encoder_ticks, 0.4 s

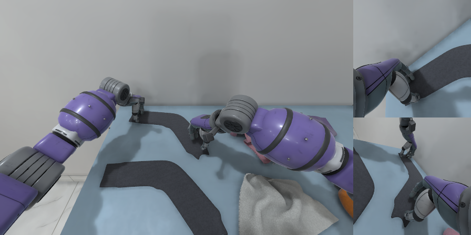R joints 82 41 -61 111 46 -70 32, 528 -78 862, 0 0 -100, 87 50 -1, 40, tips 15 19 124, 21 74 125, 4 75 125, -12 75 122. L joints 84 22 -42 65 34 -66 21, 699 170 836, 0 0 -100, -100 9 0, 40, tips 15 -19 124, 21 -74 125, 4 -74 125, -12 -75 122. Torso joints 391. Base. Head 0 41. Camera 183 0 1278, 75 0 -66, 0 -100 0
2978,2512,1359,3313,2572,1249,2411,40,15,19,124,21,74,125,4,75,125,-12,75,122,2999,2303,1569,2792,2430,1300,2288,40,15,-19,124,21,-74,125,4,-74,125,-12,-75,122,391,0,0,2048,2047,2518

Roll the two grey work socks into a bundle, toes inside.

2967,2511,1355,3307,2561,1260,2409,41,15,19,124,21,75,125,4,74,125,-12,75,122,2999,2302,1569,2791,2430,1300,2287,40,15,-19,124,21,-75,125,4,-74,125,-12,-75,122,391,0,0,2048,2047,2518
